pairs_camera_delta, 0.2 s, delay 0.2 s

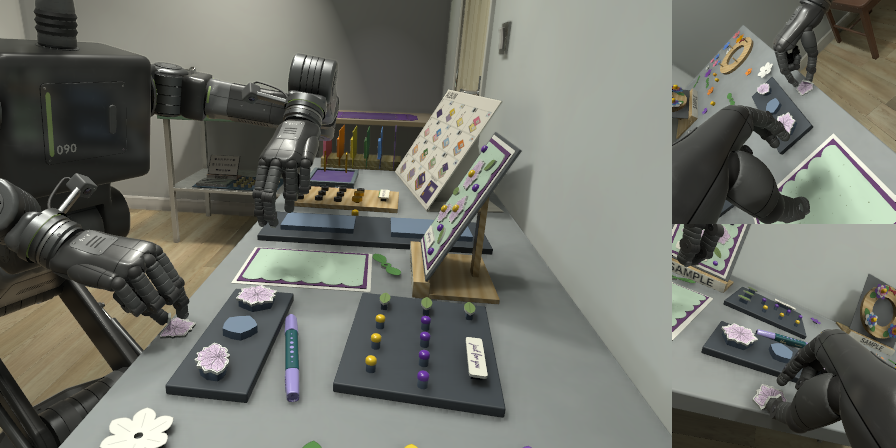R -204 108 595, 43 81 39, 87 -27 -41, 7, tips 15 30 125, 15 62 126, 7 43 74, -9 41 66, -21 39 60. L -87 -20 739, -4 96 29, 28 -27 92, 66, tips 15 -6 125, 24 -87 125, 6 -87 125, -10 -40 66, -21 -39 59. Base. Camera 325, 3 -95 -32

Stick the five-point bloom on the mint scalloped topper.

R: position x=+3 y=+5 z=+1 rotation rx=+1.3 ry=-1.6 rz=+3.4 grip=-3 thumb thumb_x=+1 thumb_y=+2 thumb_z=-1 index index_x=+0 index_y=+0 index_z=+0 middle middle_x=+0 middle_y=+0 middle_z=-1 little little_x=+0 little_y=+0 little_z=+0 | L: position x=+0 y=+0 z=+0 rotation rx=+0.0 ry=+0.0 rz=+0.1 grip=-1 thumb thumb_x=+0 thumb_y=+0 thumb_z=-1 index index_x=+0 index_y=+0 index_z=+0 middle middle_x=+0 middle_y=+0 middle_z=+0 ring ring_x=+0 ring_y=+0 ring_z=+0 little little_x=+0 little_y=+0 little_z=+0
